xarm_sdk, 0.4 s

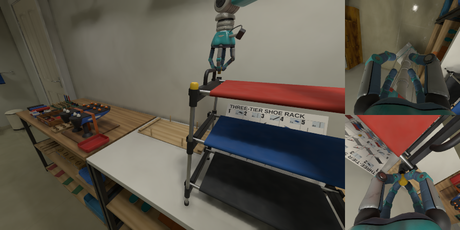R 575 -453 466, 0 -2 -100, 82 57 -1, 13, tips 0 -12 121, 14 0 121, 0 14 121, -12 0 120. L 331 270 504, 0 19 -98, 100 0 0, 40, tips 0 27 123, 27 0 123, 0 -27 123, -26 0 123. Base. Head -26 23. Camera 160 -40 497, 83 -40 -39, -43 -90 0
right.set_servo_cartesian([575.4, -453.2, 466.0, -179.2, 0.6, 124.9])
right.set_gripper_position(84)
right.move_thumb(0.0, -12.0, 120.7)
right.move_index(14.0, 0.0, 121.1)
right.move_middle(0.0, 13.9, 121.2)
right.move_ring(-12.1, 0.0, 120.5)
left.set_servo_cartesian([331.3, 269.9, 503.5, -180.0, -11.1, 90.1])
left.set_gripper_position(272)
left.move_thumb(0.0, 26.8, 123.2)
left.move_index(26.7, 0.0, 123.0)
left.move_middle(0.0, -26.9, 123.3)
left.move_ring(-26.1, 0.0, 123.1)
base.move(0.0, 0.0, 0.0)
head.move(-25.7, 23.0)

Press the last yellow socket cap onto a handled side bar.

right.set_servo_cartesian([574.4, -455.2, 451.0, -179.2, 0.6, 124.9])
right.set_gripper_position(4)
right.move_thumb(1.0, 18.0, 95.7)
right.move_index(-28.0, 1.0, 63.1)
right.move_middle(2.0, -28.1, 63.2)
right.move_ring(25.9, 2.0, 83.5)
left.set_servo_cartesian([331.3, 269.7, 503.6, -180.0, -11.1, 90.1])
left.set_gripper_position(273)
left.move_thumb(0.0, 27.0, 123.2)
left.move_index(26.4, 0.0, 123.4)
left.move_middle(0.0, -26.7, 123.3)
left.move_ring(-26.5, 0.0, 123.2)
